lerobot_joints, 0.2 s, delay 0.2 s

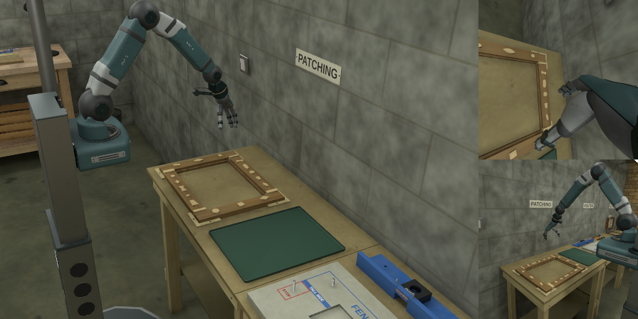R joints -8 30 109 17 -36, 577 66 285, -7 -37 -93, 76 58 -29, 96, tips 15 -12 123, 21 106 124, 4 106 125. Torso joints 862. Base. Camera -216 -1594 1073, 41 79 -46, 89 -45 0
{"j1.pos": -8.1, "j2.pos": 30.1, "j3.pos": 109.5, "j4.pos": 16.8, "j5.pos": -36.1, "grip.pos": 100, "thumb_x.pos": 14.8, "thumb_y.pos": -11.9, "thumb_z.pos": 122.7, "index_x.pos": 21.4, "index_y.pos": 105.5, "index_z.pos": 124.1, "middle_x.pos": 3.7, "middle_y.pos": 106.2, "middle_z.pos": 125.1, "t1.pos": 861.8, "forward.pos": 0.0, "left.pos": 0.0, "turn_left.pos": 0.0}

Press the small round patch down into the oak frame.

{"j1.pos": -5.4, "j2.pos": 28.1, "j3.pos": 112.6, "j4.pos": 17.4, "j5.pos": -39.7, "grip.pos": 100, "thumb_x.pos": 15.0, "thumb_y.pos": -12.0, "thumb_z.pos": 123.3, "index_x.pos": 21.4, "index_y.pos": 105.7, "index_z.pos": 124.0, "middle_x.pos": 3.8, "middle_y.pos": 106.3, "middle_z.pos": 125.4, "t1.pos": 861.8, "forward.pos": 0.0, "left.pos": 0.0, "turn_left.pos": 0.0}
